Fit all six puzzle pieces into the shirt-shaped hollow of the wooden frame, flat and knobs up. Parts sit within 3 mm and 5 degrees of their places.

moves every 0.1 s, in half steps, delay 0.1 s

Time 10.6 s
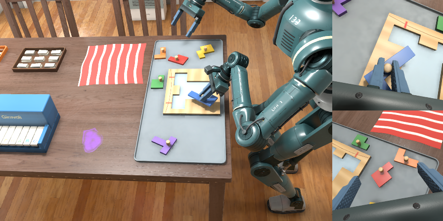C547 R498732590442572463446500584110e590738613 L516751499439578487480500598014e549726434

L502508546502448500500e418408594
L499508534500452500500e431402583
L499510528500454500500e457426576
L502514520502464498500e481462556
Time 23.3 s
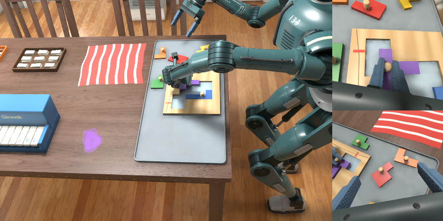C547 R498732590442572462446500584110e590738613 L499758536519571568596501471014e531670461

L502504502498500500500
L502506502
L502508502498500500500
L500508502
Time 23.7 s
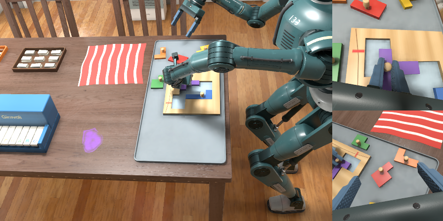C547 R498732590442572462446500584110e590738613 L499759536519572567596501471014e531671462

hold
hold
hold
L500502502500500500510
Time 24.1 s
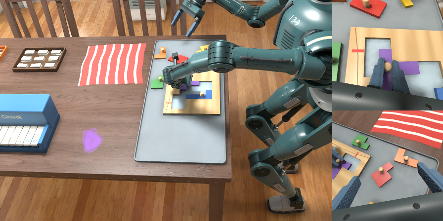C547 R498732590442572462446500584110e590738613 L499759536519572567596501471014e531671462

hold
hold
hold
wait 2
R499518490500496500460 L497480494498488500500
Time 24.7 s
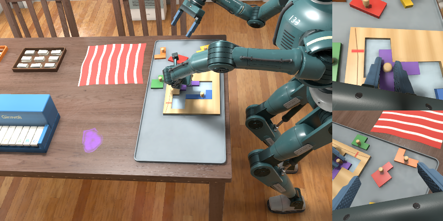C547 R498732590442572462446500584110e590738613 L499760537519572567596501471024e531671462

R498540476502490498460 L495460488498474500500
R498566462504482496460 L492454483500458502500
R498580456504476496460e506518477 L494464478504446502540
R496576462502480496460 L491466467506434501540e514454434
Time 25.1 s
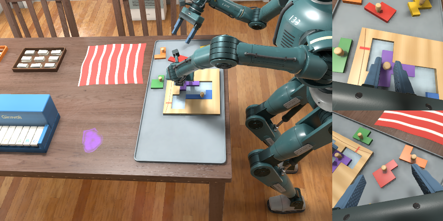C547 R497744583448574457436500577080e592740610 L498752533500572570600501499027e532660454

R496558476502488498460 L489464451506428501540e518466418
R499532490500494500462 L487464429504422502540e521504380
R500510498500498500500 L488466411504422500540e529558341
L484462389504422502540e544596331
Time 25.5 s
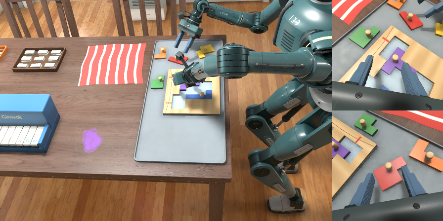C547 R497752580451575455432500573044e592742608 L496744520463569562586501551063e537661430

L483464365502424502540e561594354
R500500500 L480464351500426504537e568554385
L480470345500430504500e568522411
L479474343502436504500e569504425
